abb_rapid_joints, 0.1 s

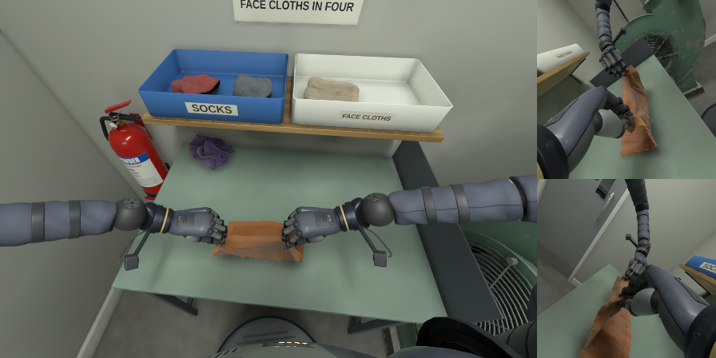R joints 80 61 -124 121 -6 19 58, 335 -82 953, 1 50 -87, 2 87 50, 0, tips 14 40 125, 21 51 126, 4 50 127, -13 47 121, -28 49 110. L joints 83 56 -124 111 -20 24 73, 374 106 920, -1 -37 -93, 3 93 -37, 0, tips 16 -45 122, 20 -58 126, 3 -53 124, -12 -50 122, -27 -51 109. Torso joints 782. Base. Head -6 52. Camera 126 -7 1487, 62 -6 -78, -10 -100 0
T_ROB_R: MoveAbsJ [80.4,61.1,-123.5,120.8,-5.5,19.2,57.6], vmax, fine, tool0;
T_ROB_R: g_MoveTo 0.0;
T_ROB_R: Set_thumb [13.7,40.1,124.7];
T_ROB_R: Set_index [21.3,50.8,125.6];
T_ROB_R: Set_middle [3.9,49.9,127.1];
T_ROB_R: Set_ring [-12.6,46.9,121.1];
T_ROB_R: Set_little [-28.0,49.4,109.5];
T_ROB_L: MoveAbsJ [82.6,56.2,-124.1,111.3,-19.9,23.8,72.6], vmax, fine, tool0;
T_ROB_L: g_MoveTo 0.0;
T_ROB_L: Set_thumb [16.1,-45.0,122.1];
T_ROB_L: Set_index [19.8,-57.7,125.7];
T_ROB_L: Set_middle [3.3,-53.5,124.5];
T_ROB_L: Set_ring [-12.0,-49.5,121.6];
T_ROB_L: Set_little [-27.5,-51.4,109.3];
Set_torso [782.3];
Set_base [0.0,0.0,0.0];
Set_head [-5.6,51.6];

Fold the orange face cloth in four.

T_ROB_R: MoveAbsJ [79.6,61.2,-123.2,120.6,-5.5,19.1,57.0], vmax, fine, tool0;
T_ROB_R: Set_thumb [20.8,79.4,102.7];
T_ROB_R: Set_index [19.2,30.9,116.2];
T_ROB_R: Set_middle [5.0,36.3,118.6];
T_ROB_R: Set_ring [-12.6,46.7,121.1];
T_ROB_R: Set_little [-27.9,50.2,109.5];
T_ROB_L: MoveAbsJ [82.0,56.1,-124.1,111.1,-19.9,23.5,72.2], vmax, fine, tool0;
T_ROB_L: g_MoveTo 0.5;
T_ROB_L: Set_thumb [19.5,-73.3,105.8];
T_ROB_L: Set_index [19.7,-34.7,115.5];
T_ROB_L: Set_middle [4.4,-45.2,120.0];
T_ROB_L: Set_ring [-12.0,-49.4,121.6];
T_ROB_L: Set_little [-27.0,-52.0,109.3];
Set_base [-0.1,0.0,0.0];
Set_head [-5.8,51.5];
